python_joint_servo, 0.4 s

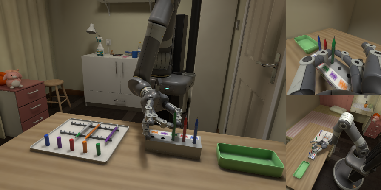R joints -30 35 -24 140 105 95 -104, 553 254 107, 58 78 -25, 80 -60 1, 6, tips 0 -17 175, 30 95 176, 0 13 177, -30 95 176. Torso joints 628. Camera 1128 422 406, -85 -42 -32, -45 89 2
arm.servo_j([-0.530, 0.614, -0.427, 2.436, 1.841, 1.665, -1.813])
arm.gripper.move(0.006)
arm.move_thumb(0.000, -0.017, 0.175)
arm.move_index(0.030, 0.095, 0.176)
arm.move_middle(0.000, 0.013, 0.177)
arm.move_ring(-0.030, 0.095, 0.176)
torso.move(0.628)

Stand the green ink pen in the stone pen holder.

arm.servo_j([-0.515, 0.669, -0.406, 2.423, 1.842, 1.709, -1.857])
arm.gripper.move(0.000)
arm.move_thumb(0.000, -0.006, 0.171)
arm.move_middle(0.000, -0.003, 0.171)
arm.move_ring(-0.030, 0.094, 0.176)
